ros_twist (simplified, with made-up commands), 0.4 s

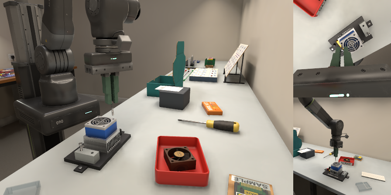R 478 -67 942, -1 0 -100, -22 -98 0, 8. Camera 853 -383 1089, -60 75 -29, 78 63 -1

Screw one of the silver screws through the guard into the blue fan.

twist: {linear: {x: 0.001, y: 0.004, z: -0.013}, angular: {x: -0.01, y: 0.00, z: 0.04}}
gripper: {position: 0.000}
